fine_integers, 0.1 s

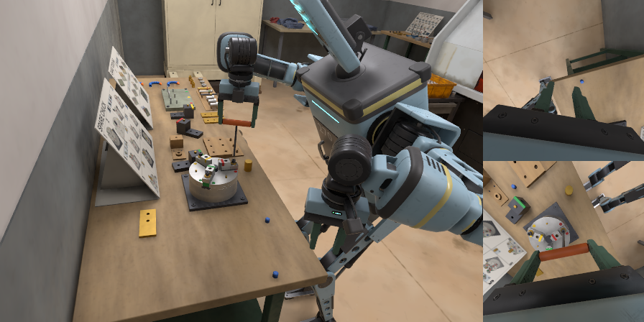R 448 -28 251, 0 0 -100, -94 35 0, 89. L 383 428 182, 0 0 -100, 87 -49 0, 36. Base. Camera 714 813 661, -28 -80 -53, -96 28 8
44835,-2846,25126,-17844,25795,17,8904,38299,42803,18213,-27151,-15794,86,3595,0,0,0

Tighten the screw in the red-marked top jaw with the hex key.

44748,-3025,24126,-17957,25717,18,7907,38298,42801,18213,-27151,-15793,85,3595,0,1,0
